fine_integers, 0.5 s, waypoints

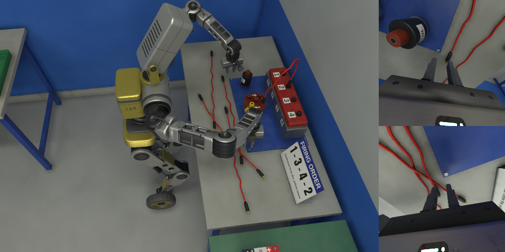R 465 -227 894, -1 -16 -99, 99 -13 1, 22. L 463 236 932, 6 18 -98, -99 -10 -8, 26. Base. Camera 106 -910 2168, 6 54 -84, 99 -12 -1
46475,-22674,89392,22772,19875,-1785,2247,46329,23566,93208,-22038,19805,1080,2647,0,0,0

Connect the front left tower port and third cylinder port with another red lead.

43226,-27374,86944,21073,18676,-4627,2247,43576,26803,86965,-19858,19794,4387,2647,-20,-5,-1
